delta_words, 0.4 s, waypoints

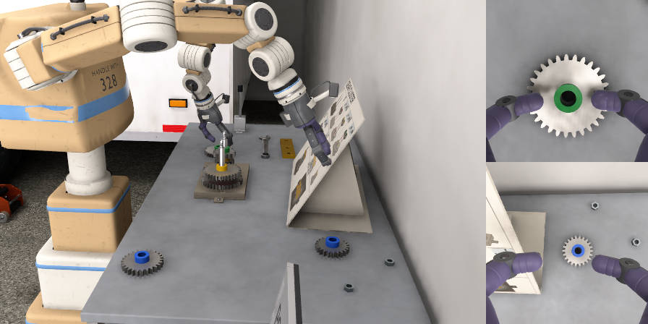R 178 370 972, 52 85 -6, -13 1 -99, 44, tips 0 -30 130, 0 30 130. L -69 532 1529, 26 93 26, 70 0 -72, 42, tips 0 30 130, 0 -29 130. Base. Camera 562, 0 36 93, 100 -1 0

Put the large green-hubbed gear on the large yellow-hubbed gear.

R right 20 near 30 tipnear 1 cw 5 tipright 1t500500500i500500500 L right 0 open 1t500501500i500500500 B500500500
